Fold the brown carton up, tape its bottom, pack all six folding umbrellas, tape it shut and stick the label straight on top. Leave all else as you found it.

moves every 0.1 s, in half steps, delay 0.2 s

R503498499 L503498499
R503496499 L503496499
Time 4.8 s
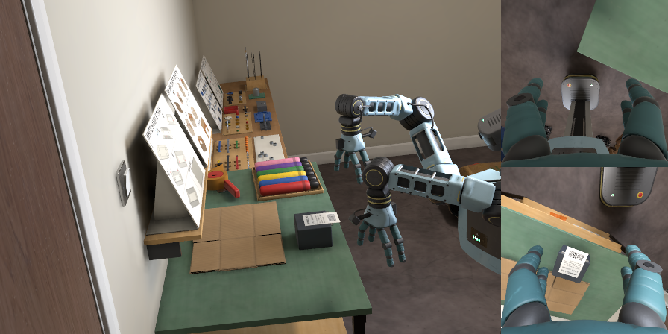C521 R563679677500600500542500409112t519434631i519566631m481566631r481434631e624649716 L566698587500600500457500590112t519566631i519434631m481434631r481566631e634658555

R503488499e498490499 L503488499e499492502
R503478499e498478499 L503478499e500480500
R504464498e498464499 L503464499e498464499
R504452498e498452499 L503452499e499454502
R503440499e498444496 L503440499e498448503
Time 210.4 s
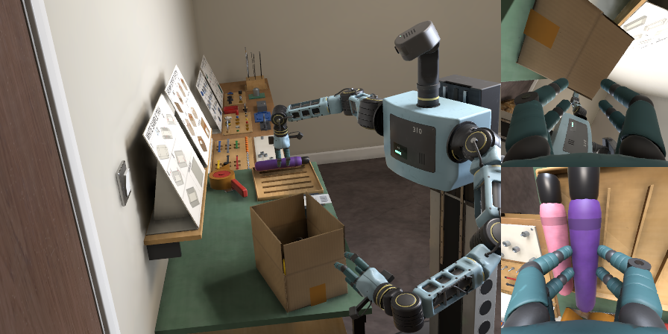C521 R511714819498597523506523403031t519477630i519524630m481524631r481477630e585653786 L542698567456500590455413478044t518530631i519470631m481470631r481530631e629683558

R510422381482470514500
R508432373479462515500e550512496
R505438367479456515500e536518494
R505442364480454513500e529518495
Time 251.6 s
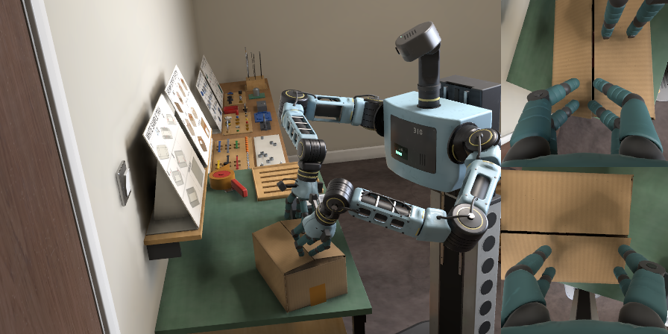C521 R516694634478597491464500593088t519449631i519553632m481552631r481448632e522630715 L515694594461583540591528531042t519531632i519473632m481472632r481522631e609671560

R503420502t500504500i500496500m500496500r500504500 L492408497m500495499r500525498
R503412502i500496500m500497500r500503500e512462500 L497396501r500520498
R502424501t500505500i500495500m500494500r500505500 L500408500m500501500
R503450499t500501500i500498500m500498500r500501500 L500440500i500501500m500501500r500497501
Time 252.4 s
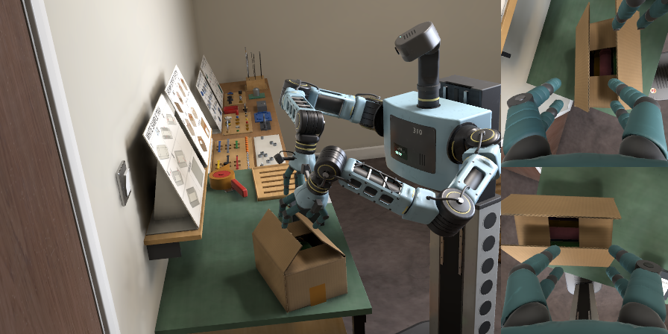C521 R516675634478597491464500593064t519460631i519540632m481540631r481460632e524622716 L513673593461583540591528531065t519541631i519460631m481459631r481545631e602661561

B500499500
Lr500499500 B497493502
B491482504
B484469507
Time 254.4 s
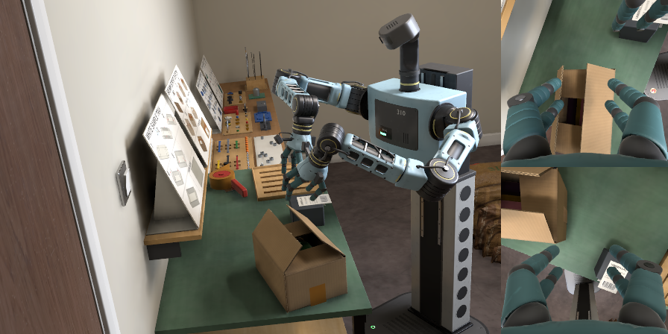C521 R517675677478597489457500590069t519457631i519543631m481543631r481457631e520622759 L517673636458583537588528537064t519540631i519460631m481459631r481540631e609661609

hold
R486516541t500505500i500496500m500496500r500504500 L496498507488520511500
R471530584499502497500 L489496517477542521500
R456542619500514481500t500505500m500496500 L481494526468558529500
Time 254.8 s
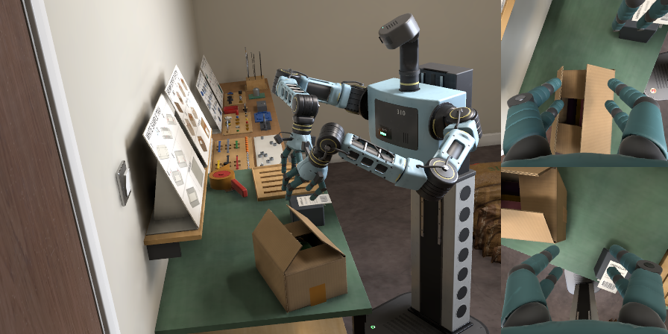C521 R516676679478597490457500590066t519460631i519542631m481542631r481459631e519622760 L517673636458583537589531532064t519540631i519460631m481459631r481540631e609661610

R449544631501530465500t500504500i500496500m500496500r500504500 L478494531464564532500
R443544629500544451500i500496500m500496500r500504500 L477494533461566532500
R441542628498550447500t500501500i500499500m500499500r500501500 L478496531463566533500
R439542627493556446500t500505499i500493499m500493499r500507499e522546604 L478496531463566533500
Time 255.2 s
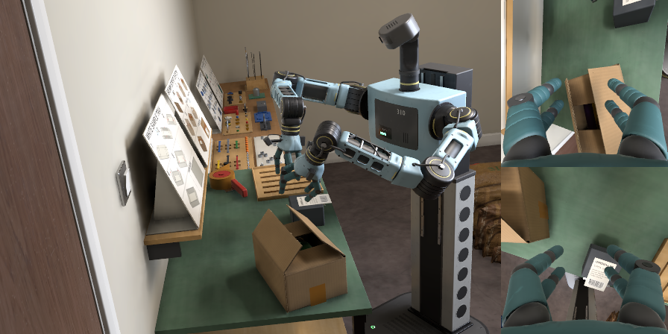C521 R508684700495599491473508596057t519464631i519537632m481537631r481463631e518629779 L513672641456583535587549491064t519540631i519460631m481460631r481540631e606660611

R438540629490558449500t500501500i500499500m500499500r500501500 L477494533463566533500
R438540629487560452500t500504500i500494499m500494499r500506499 L476494535463564533500
R438540629487560457500t500498500i500501500m500501500r500499500 L476494535463564533500
R438542629486562463500t500498500 L475496536463564533500
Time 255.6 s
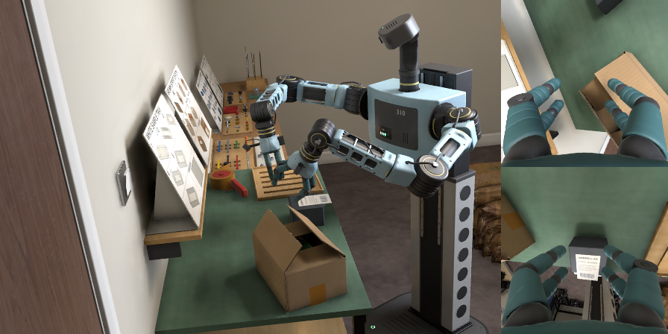C521 R499690718518597484504516599052t519467631i519534631m481534631r481466631e523637796 L509672645454582534569557455064t519540631i519460631m481460631r481540631e603659613

R438540626485562467500i500502500 L478498536463566533500
R438540626485562474500m500501500 L478496536463566533500
R438540626488562478500 L476496535464566534500
R439540624490560482500 L476496535465566533500
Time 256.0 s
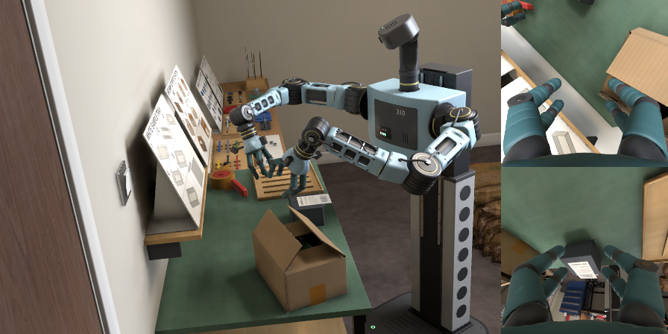C521 R489696739529590466542520589054t519465631i519535631m481535631r481465631e530643809 L505671651452581535535554423064t519540631i519460631m481460631r481540631e599659616

R439540624494558487500 L476498535464564532500
R437540623498556492500 L477498533463564533500e479486518
R436540621502554497500 L478498531463564533500
R436542618510554499500 L479496529464566534500
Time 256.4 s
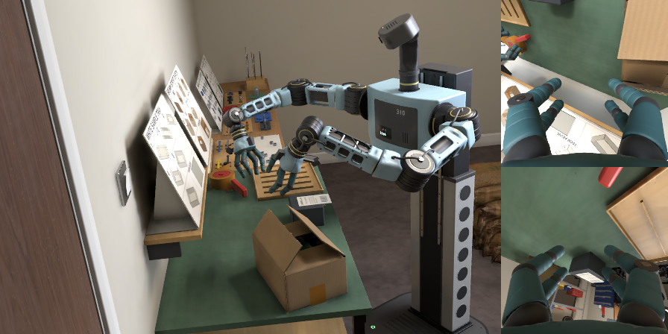C521 R478703759523585453570519569054t519465631i519535631m481535631r481465631e535646815 L500671657451579536494539408064t519540631i519460631m481460631r481540631e596657619

R434544617518552502500 L482496529464566534500
R433546614523544505500 L480498528463566533500
R434546605525534506500 L482500524464562532500
R453534572520520506500e472500473 L489500517475544522500
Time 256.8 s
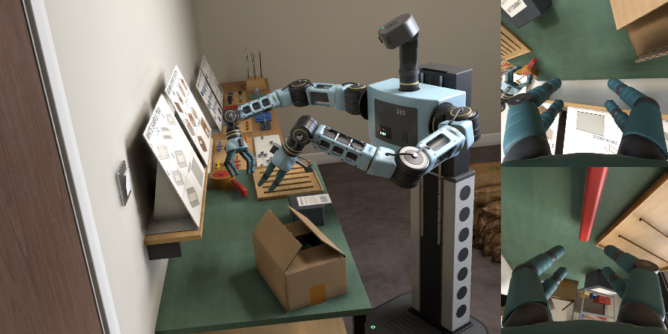C521 R466711779510588454587514546054t519465631i519535631m481535631r481465631e536647815 L496671662450577539454515412064t519540631i519460631m481460631r481540631e593656622

R475518536 L496498507487524513500
R492504509508504503500
hold
L504498500
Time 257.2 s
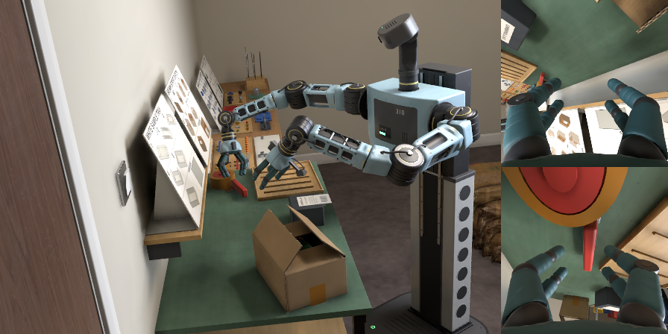C521 R460715788505592460591512539054t519465631i519535631m481535631r481465631e533647812 L494671664450577540437500422064t519540631i519460631m481460631r481540631e592655624

hold
hold
hold
R505498496 L504500498
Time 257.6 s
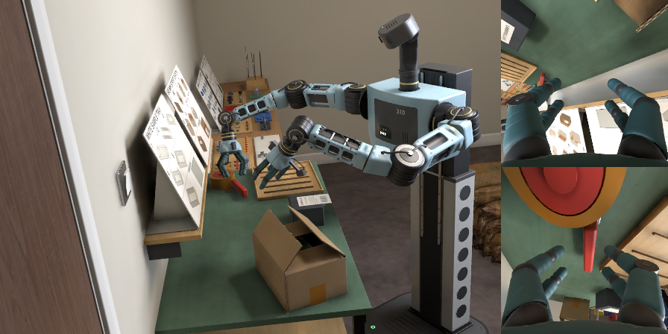C521 R460715788504592461591512539054t519465631i519535631m481535631r481465631e533647812 L494671665450577540437500422064t519540631i519460631m481460631r481540631e592655624

hold
hold
hold
hold
R508524495t500505500i500495500m500495500r500505500
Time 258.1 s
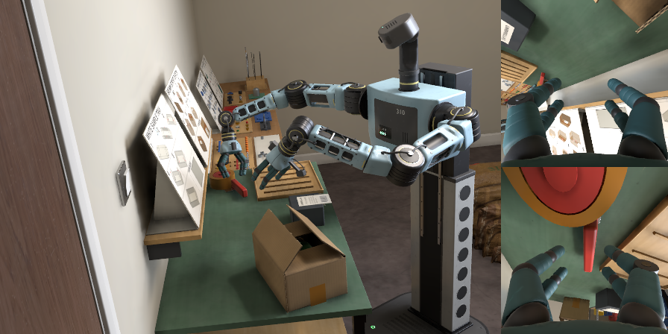C521 R460716788504592461591512539054t519465631i519535631m481535631r481465631e533647812 L494671664450577540437500422064t519540631i519460631m481460631r481540631e592655624

R513550494
R513566494t500505500i500495500m500495500r500505500
R509560496t500505500i500495500m500495500r500505500
R506538499499502502500t500503499i500495499m500495499r500505499
Rt500509498i500486497m500486497r500514497
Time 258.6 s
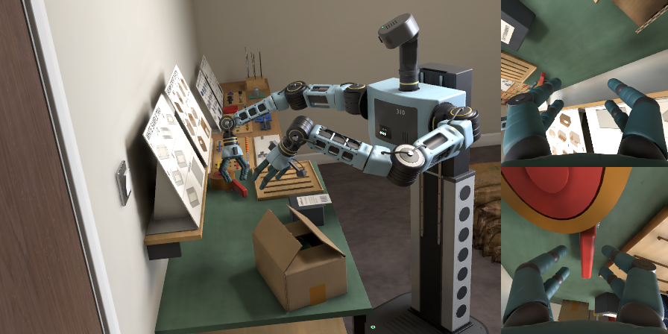C521 R461723787505592461591512539045t519470631i519531631m481530631r481470631e532649811 L494671664450577540437500422064t519540631i519460631m481460631r481540631e592655624

Rt500502500i500496500m500496500r500504500
R504498500500500500500t500507499i500491498m500490498r500510498
R503498499t500497501i500505501m500506501r500494501
Ri500505501m500506501r500494501
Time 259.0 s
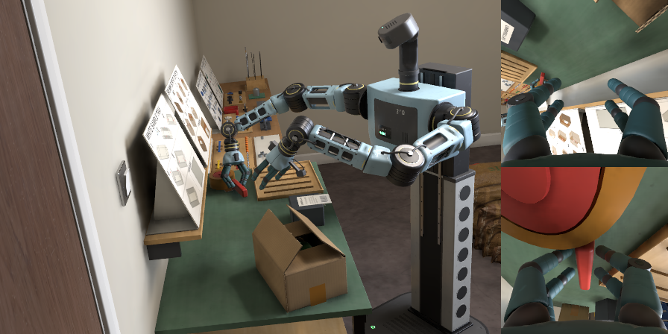C521 R461727787504592461591513538030t519476630i519522630m481522630r481478630e532650811 L494671664450577540437500422064t519540631i519460631m481460631r481540631e592655624

Rt500495501
hold
Rt500504500i500496500m500496500r500504500
hold
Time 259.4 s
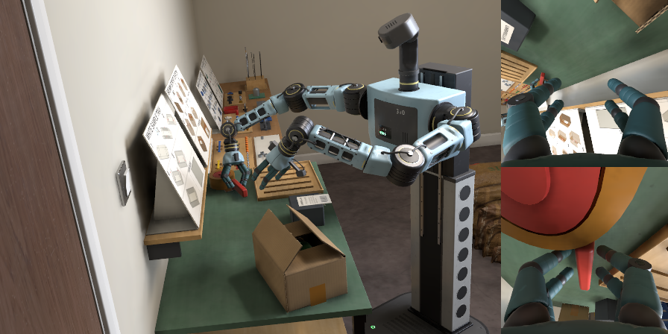C521 R461727787504592461591512539036t519473631i519526631m481526631r481474631e531650810 L494671664450577540437500422064t519540631i519460631m481460631r481540631e592655624

Ri500496500
Rt500504500i500496500m500496500r500504500
Rt500504500i500496500m500496500r500504500
Rt500504500i500496500m500496500r500504500
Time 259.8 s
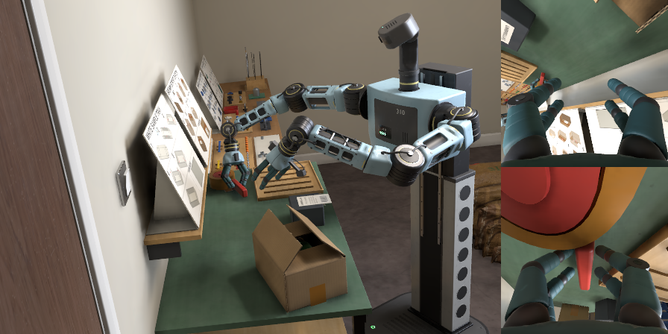C521 R461727787504592461591512539028t519478631i519522631m481522631r481478631e531650810 L494671664450577540437500422064t519540631i519460631m481460631r481540631e592655624

Rt500504500i500499500m500496500r500504500
Rt500504500i500501500m500496500r500504500
Rt500504500m500496500r500499500
Rt500499500i500499500m500500501r500501500
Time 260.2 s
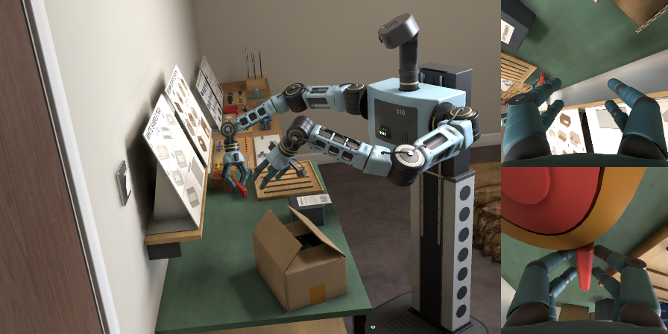C521 R461727787504592461591512539021t519483631i519520631m481518631r481481631e531650810 L494671664450577540437500422064t519540631i519460631m481460631r481540631e592655624

Rt500507497i500487496m500488495r500513495
Rt500515493i500475489m500476488r500525489
Rt500521490i500468484m500468482r500532483
hold
Rt500519491
hold
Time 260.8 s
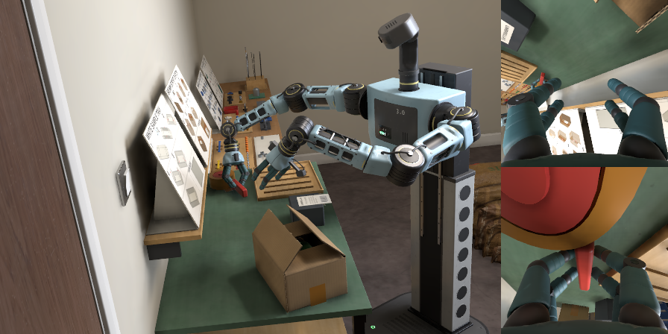C521 R461727787504592461591512539016t519486630i519518630m481516630r481484630e531650810 L494671664450577540437500422064t519540631i519460631m481460631r481540631e592655624

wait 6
R506488499
R507470500
R515448498497502501500
R525428497492506502500
R534414491480516502500
R539404482463532503500
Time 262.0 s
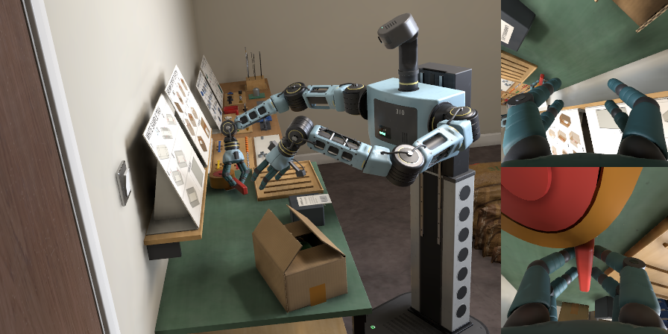C521 R462723787504591460592512538016t519485630i519518630m481516630r481484630e535648814 L494671664450577540437500422064t519540631i519460631m481460631r481540631e592655624

R534400472448544503500
R528396463441550503500
R517390454439552504500e580512545
R508384446436552505500
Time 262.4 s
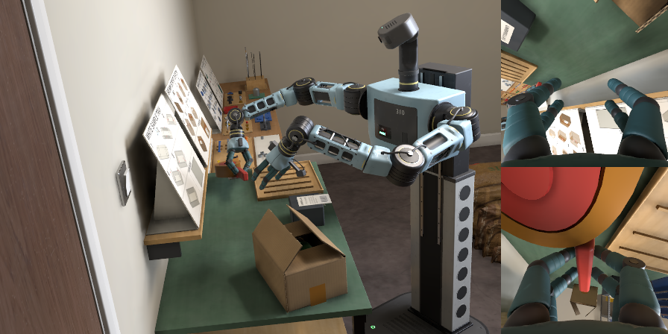C521 R468706783492579439597520513016t519486630i519518631m481516630r481484630e547647824 L494671664450577540437500422064t519540631i519460631m481460631r481540631e592655624

R499380441436552505500
R492376438436552505500
R485374437436552505500
R479374435437552503500e542518512
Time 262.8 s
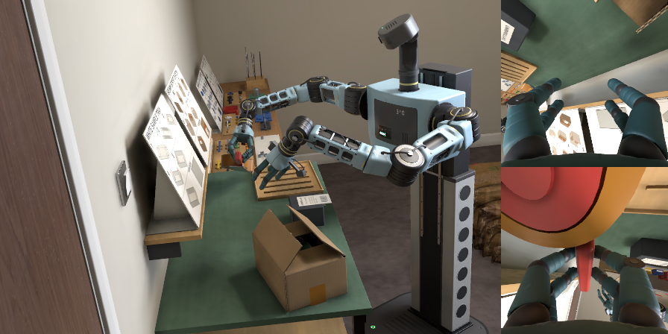C521 R467689774472556422596521481016t519486630i519518631m481516630r481484630e560649830 L494671664450577540437500422064t519540631i519460631m481460631r481540631e592655624

R475374435437552503500
R471374437439550504500
R468376438439550504500
R464378440439552504500
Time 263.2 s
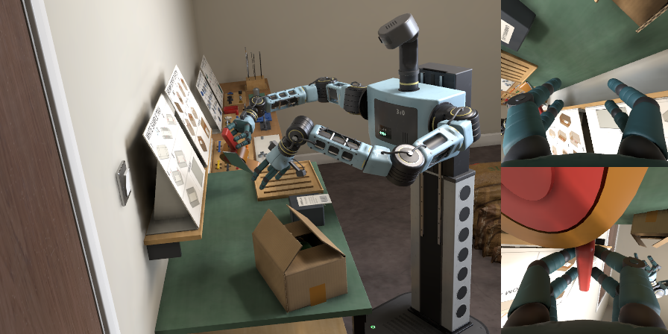C521 R463669763448527419585510448016t519486630i519518631m481516630r481484630e565652832 L494671664450577540437500422064t519540631i519460631m481460631r481540631e592655624

R465382443439552504500
R465386447439550504500
R465392454441550503500
R465398462441548503500
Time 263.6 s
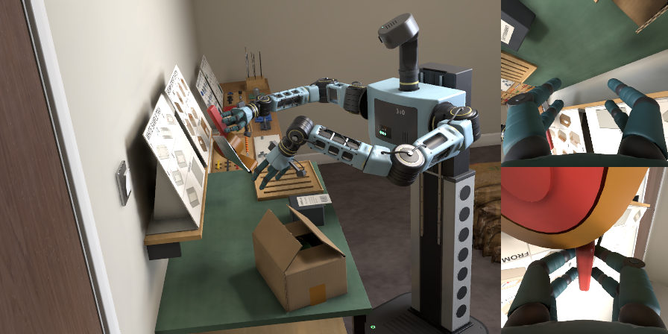C521 R456649754426499433567490426016t519486630i519518630m481516630r481484630e561652830 L494671664450577540437500422064t519540631i519460631m481460631r481540631e592655624

R468404468444548503500
R469410474443548504500
R478426479453540504500
R489454488468526501500
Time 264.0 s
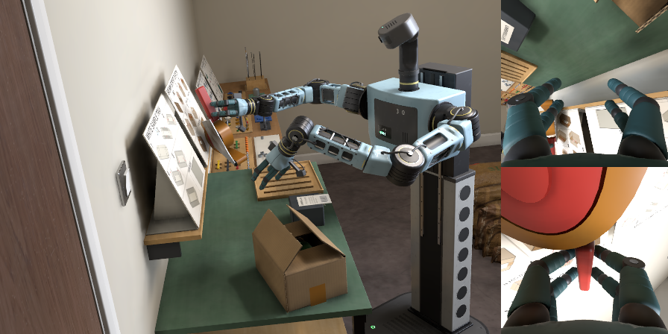C521 R449633749411480458546465419016t519486630i519517630m481516630r481484630e550649825 L494671664450577540437500422064t519540631i519460631m481460631r481540631e592655624

hold
hold
hold
hold
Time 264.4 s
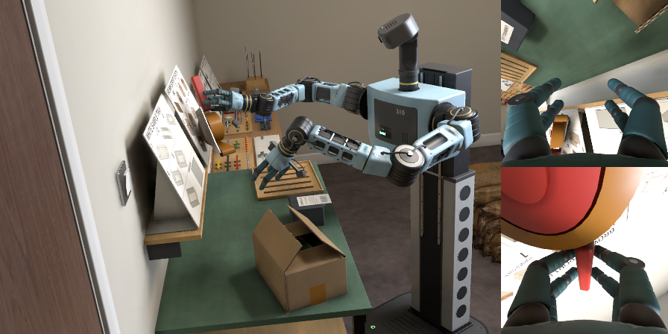C521 R446625747407473476535451420016t519486630i519517630m481516630r481484630e544646822 L494671664450577540437500422064t519540631i519460631m481460631r481540631e592655624

hold
hold
B500502499
B501509497
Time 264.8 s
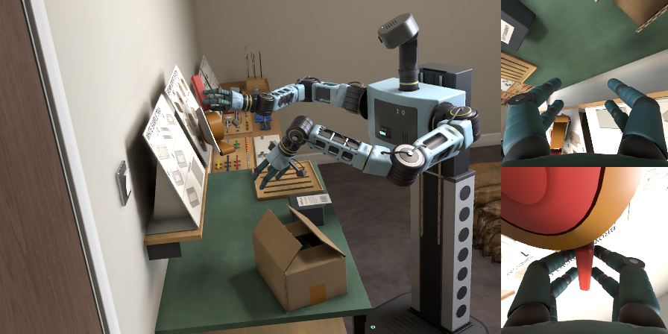C521 R446625747407473476535451420016t519485630i519517630m481516630r481484630e544646822 L494671664450577540437500422064t519540631i519460631m481460631r481540631e592655624

B503519494
B504529491
B505538487
B507547485
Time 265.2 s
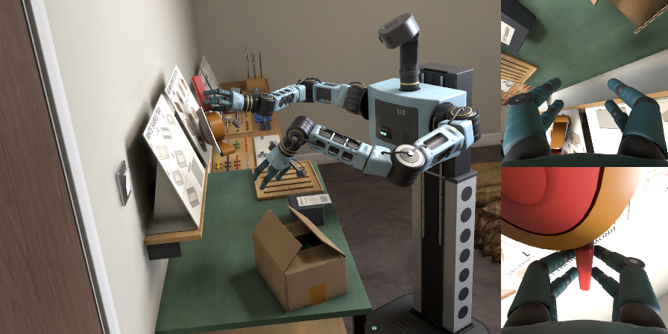C521 R448626746406473477534451420016t519485630i519517630m481516630r481484630e548646816 L495671662451577540436500423064t519540631i519460631m481460631r481540631e593655618

R506494499 B509554482
B509560480
B510565478
B510569478
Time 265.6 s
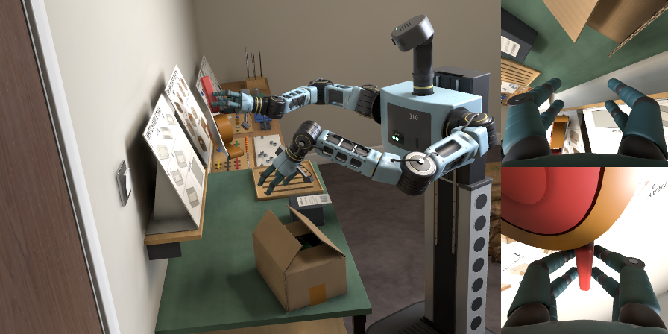C521 R458625734406473481530451418016t519485630i519517630m481516630r481484630e561646800 L501671649453577543433500426064t519540631i519460631m481460631r481540631e596655600

B511570477
B511570477
B511569477
B510567478
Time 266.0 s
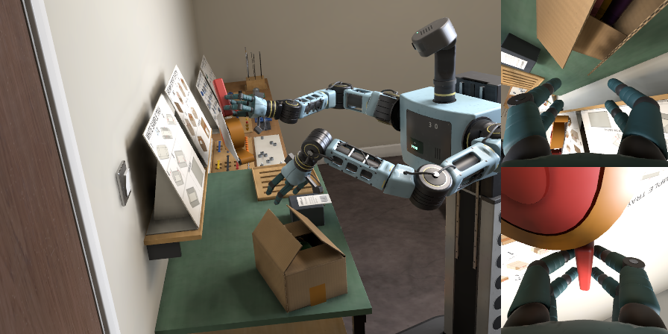C521 R471625716404473488524451416016t519485630i519517630m481516630r481484630e577646778 L508671628456577546428500431064t519540631i519460631m481460631r481540631e599655575

B510563479
B509558481
B507551483
B506543486
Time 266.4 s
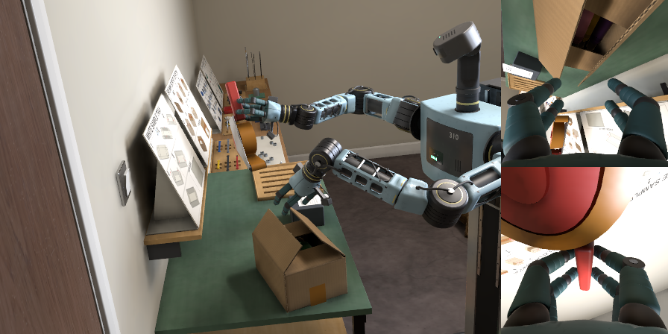C521 R480625703404473494519451415016t519485630i519517630m481516630r481484630e591646756 L512671613459577549424500435064t519540631i519460631m481460631r481540631e600655553

B505533489
B504524492
B502514495
hold
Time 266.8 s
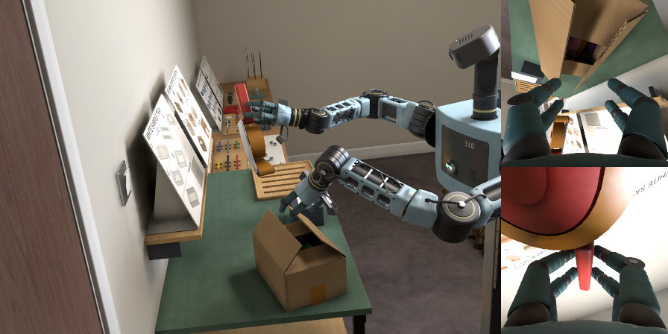C521 R486625692404473497516451414016t519485630i519517630m481516630r481484630e598646744 L514671601461577551421500438064t519540631i519460631m481460631r481540631e600655540

hold
hold
hold
hold
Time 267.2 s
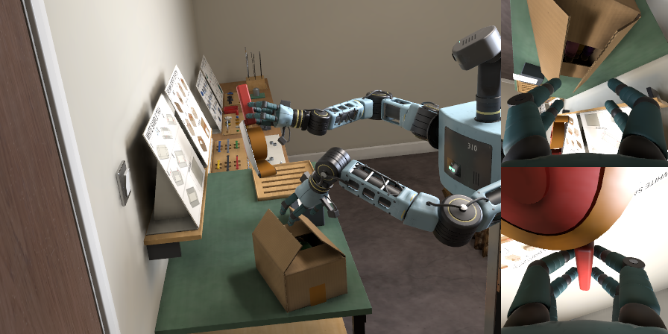C521 R486625692404473498515451414016t519485630i519517630m481516630r481484630e598646742 L514671601461577550421500438064t519540631i519460631m481460631r481540631e600655539

hold
Rt500518492i500470483
hold
hold
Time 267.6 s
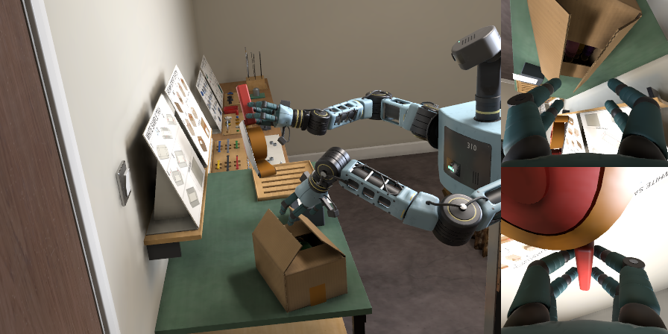C521 R486625692404473498516451414016t519485630i519517630m481516630r481484630e598646742 L514671600461577551421500438064t519540631i519460631m481460631r481540631e600655539

hold
hold
R503528502492500497500 L510520495
R500560507486500496500 L514540492500498500500
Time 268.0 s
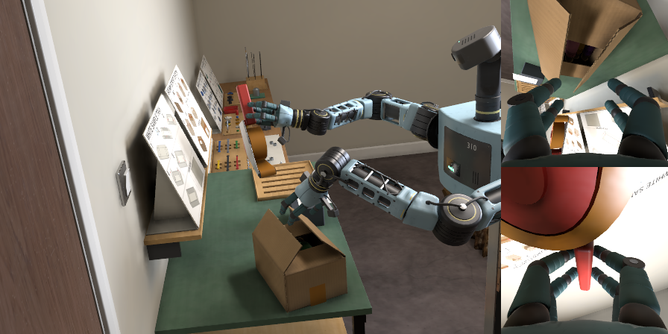C521 R486625692404473498516451414016t519485630i519517630m481516630r481484630e598646742 L514671601461577551421500438064t519540631i519460631m481460631r481540631e600655539

R500586512480498494500 L517558492500496500500
R499594513478498493500 L515562491
R499596513476498492500 L514558492
R499596513476498492500 L510550495
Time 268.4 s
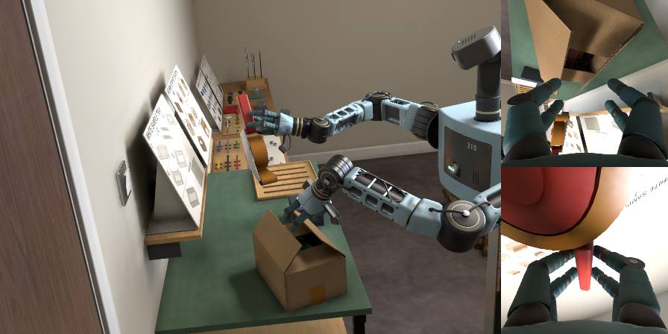C521 R486639694403476500515442420016t519485630i519517630m481516630r481484630e599647743 L516680600460577550422500437064t519540631i519460631m481460631r481540631e602660536

R499596513476500492500 L508544495
R499596513478500493500 L506542499
R499596513478500493500 L504542498
R497596512476498492500 L504542498
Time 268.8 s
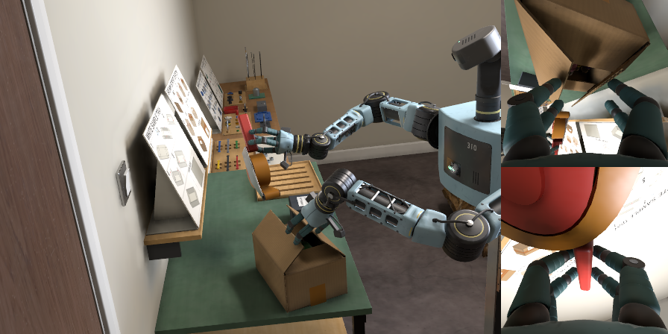C521 R485654696402480502513433427016t519485630i519517630m481516630r481484630e597647742 L517687599460577550422500437064t519540631i519460631m481460631r481540631e604664535

R497594512476498492500 L504540498
R497594512476498492500 L503536499
R499596513476498492500i500471484 L503534499
R499596513476500492500 L501530498
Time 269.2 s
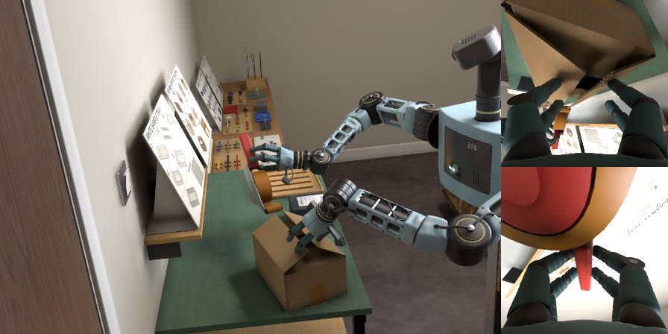C521 R484672699401484503511423438016t519485630i519516630m481516630r481484630e594648740 L517693599460577550422500437064t518540631i519460631m481460631r481540631e605667535

R497596512476500492500 L501528498
R497596512476500492500 L502526497
R497596512476498492500 L504528498
R499592509478498493500 L504526498500500500500
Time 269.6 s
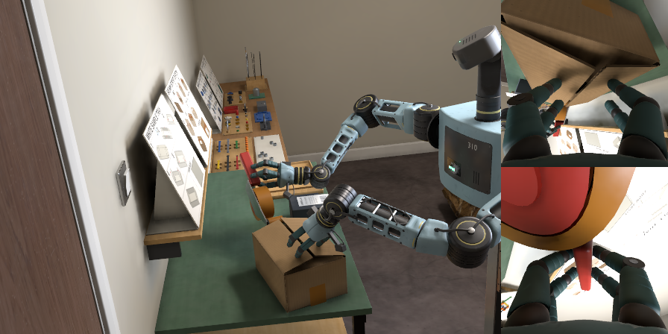C521 R483689702401488504508415448016t519484630i519516630m481516630r481484630e588650737 L517696599460577550422500437062t518539631i519461631m481460631r481540631e605669536

R504564493484498495500i500472485 L503522499
R509534475490500496500 Lt501502501i500498501
R513508461
R515500457 Li500497501
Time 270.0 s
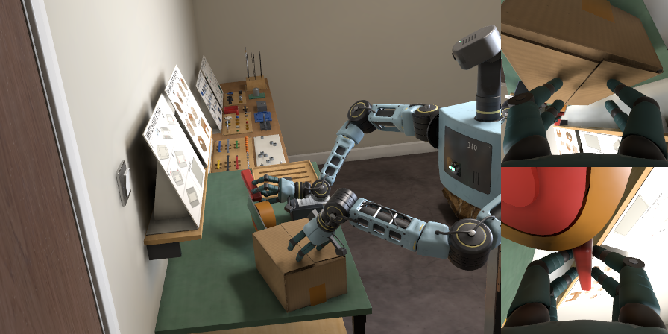C521 R483699701401490504507411455016t519484630i519516630m481516630r481484630e583653733 L517698599459577549422500437061t518539631i519462631m481460631r481540631e606670536

R512496470 Lt501503500
R507498481 L501508498i500496500
Rt500522490i500475487 Li500495500
Lt501503500
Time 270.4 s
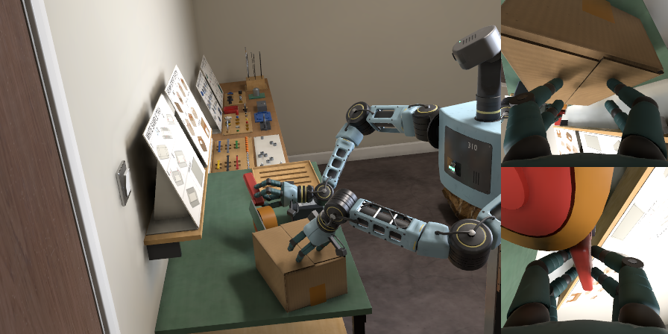C521 R485699697401491505506411455016t518482631i519514629m481515630r481483631e582653732 L517699599460577550422500437061t519539631i519462631m481460631r481540631e606670536

Ri500477488m500471484 Lt501504500i500494500
hold
R503494495492498497500 Li500494500
R499490497485498493500 Li500494500
R497488501478498491500 Lt500505500i500494500
R498488503473500490500
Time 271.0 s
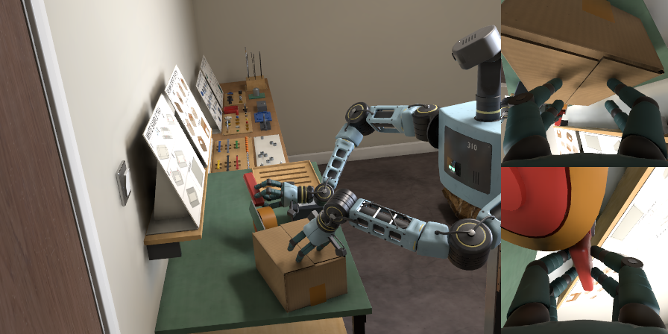C521 R485699696400492505505410456016t518482631i519514629m481516630r481484631e582653732 L517699599460577550422500437062t519539631i519461631m481460631r481540631e606670536

R501484503472500492500 Li500494500
R502476501476500492500
R501462498
R504446498494498499500i500479489
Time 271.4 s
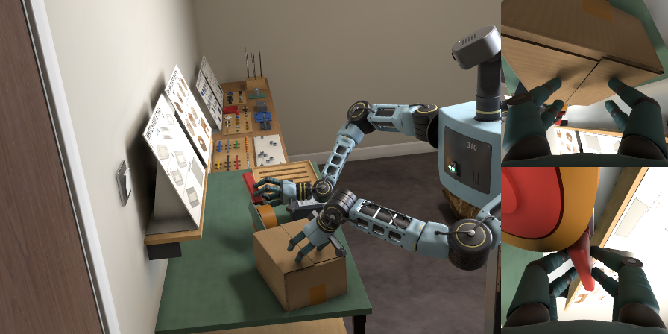C521 R484698698400497506501406467016t517481631i519513629m481516630r481484631e584652734 L517699599460577550422500437065t519541631i519460631m481460631r481540631e606670536

R504430493507498504500
R507418488521498508500 Lt500502501
R509410482530498512500
R513410472538498514500
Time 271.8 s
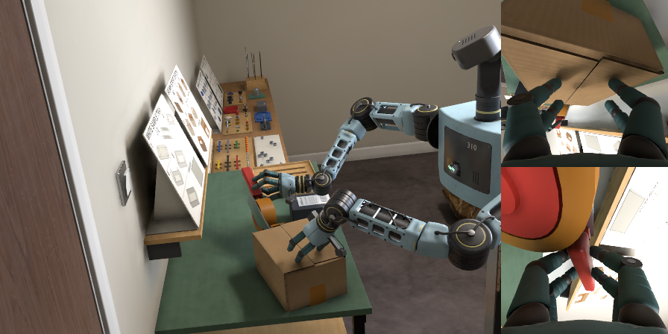C521 R484690698400496506502406466016t517481631i519513629m481516630r481484631e588650737 L517699599460577550422500437065t519541631i519460631m481460631r481540631e606670536

R515414469543500515500t501524489m500471485 Lt501502500i500495501
R515418465546500517500 Lt501501500i500499501m500502500r500498500
R517422461546500517500 Lt501497499i500507500m500507500r500493500
R519424455548500518500 Lt500494499i500511499m500511499r500489499
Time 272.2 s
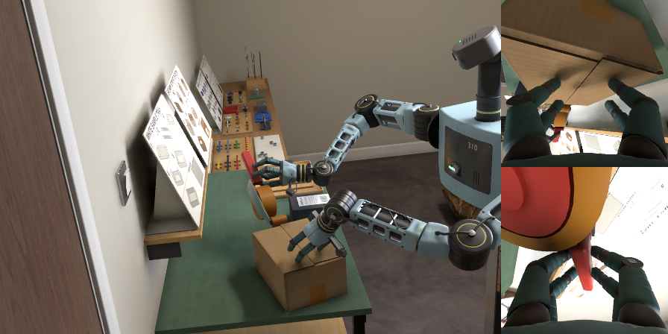C521 R486674693401487503509419443016t518483631i519515630m481516630r481484631e591649739 L517699599460577550422500437066t518541632i519459631m481460631r481540631e606670536

R521432447546500517500 Lm500509499r500492499
R524440439548500518500i499476488 Li500508500m500503500r500498500
R522446434546498517500 Lt501498500i500504500m500497500r500503500
R525448430546498517500 Lt501499500i500502500m500495500r500504500
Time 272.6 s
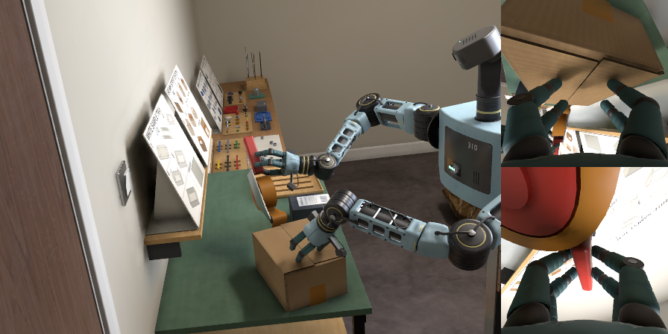C521 R489664686402478499515436425016t518483630i519515630m481516630r481484631e591648739 L517699599460577550422500437060t518538631i519462631m481469630r481531630e606670536

R524450428546498517500e477492488 Lt501500500i500501500m500495500r500504500
R527456427546500517500e472490485 Lr500504500
R527464423546500517500i499474487m499470484r499531483 Lt500501501i500500501m500497501
R529470419546500517500
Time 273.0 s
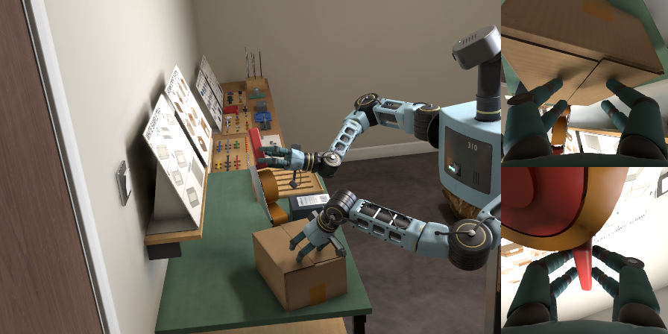C521 R493656675405470491521460411016t518484630i519516630m481516630r481484631e589647737 L517699599460577550422500437060t518538631i519462630m481465631r481535631e606670536

R529476419544500516500 Lm500498500r500502500
R529480419543498515500 Li500499500
R529486419543498515500
R529494416541498514500t500520491i499472486r499530483 Lm500499500
